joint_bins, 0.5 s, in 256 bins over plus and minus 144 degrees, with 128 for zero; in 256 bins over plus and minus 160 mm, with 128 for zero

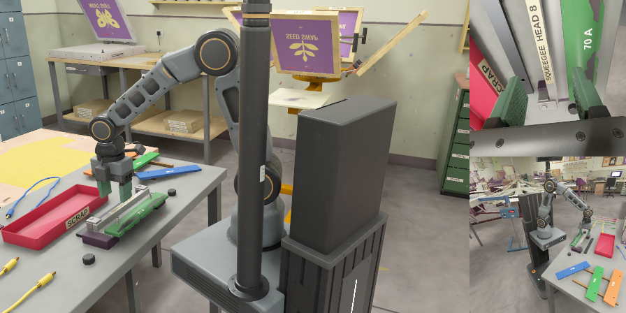R joints -36 12 118 -1 50 -76, 369 221 99, 0 -1 -100, -93 -37 0, 55. Torso joints 461. Base. Camera -509 685 586, 64 -67 -37, -72 -69 1

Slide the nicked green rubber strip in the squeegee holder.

123 127 136 128 120 133 150 128 128 128 128
